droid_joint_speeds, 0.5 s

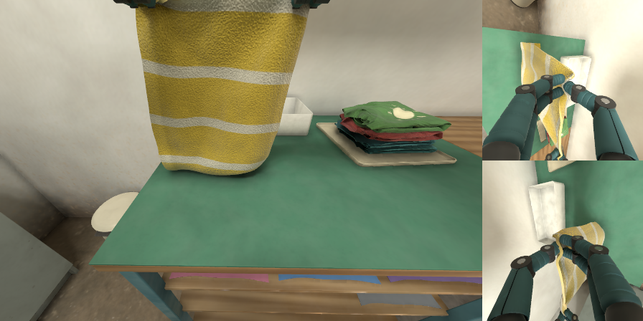R joints 102 54 -68 120 69 -92 -92, 480 -83 314, 61 0 -79, -79 0 -61, 0, tips 0 -9 145, 12 4 147, -12 4 147. L joints 88 57 -53 123 -115 99 80, 481 129 315, 61 0 -79, 79 0 61, 0, tips 0 10 144, 12 -4 146, -12 -5 146. Torso joints 485. Base. Head 0 36. Camera 196 0 258, 81 0 -58, 0 -100 0

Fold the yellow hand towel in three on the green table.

[0.09, 0.09, 0.07, -0.15, -0.01, 0.03, -0.22, 1.00, 0.000, 0.000, 0.000, 0.000, 0.000, 0.000, 0.000, 0.000, 0.000, 0.18, -0.10, 0.02, -0.23, -0.06, 0.01, -0.12, 1.00, 0.000, 0.000, 0.000, 0.000, 0.000, 0.000, 0.000, 0.000, 0.000, 0.000, 0.000, 0.000, 0.000, 0.00, 0.00]
